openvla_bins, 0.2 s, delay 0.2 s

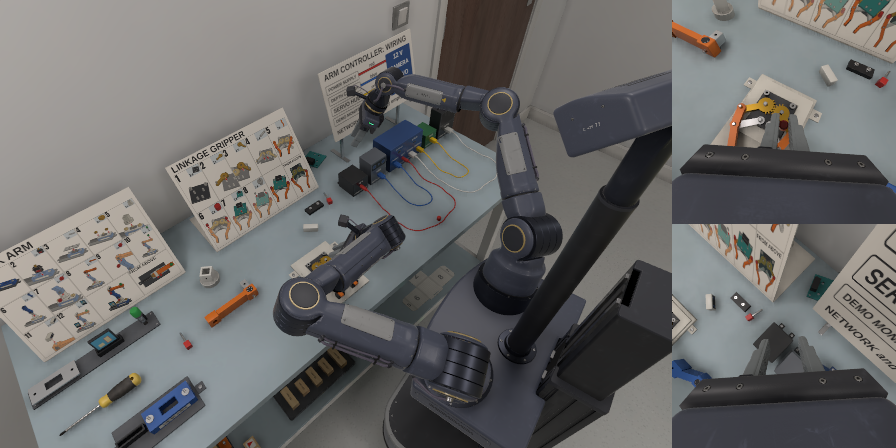R 62 -280 1305, -42 59 70, 2 -76 65, 41. L -1 81 1151, -58 27 77, 43 -71 56, 13. Base. Camera 1007, -6 -64 -76

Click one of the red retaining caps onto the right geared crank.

128 128 128 128 128 128 94 129 129 129 128 128 128 0 128 128 128
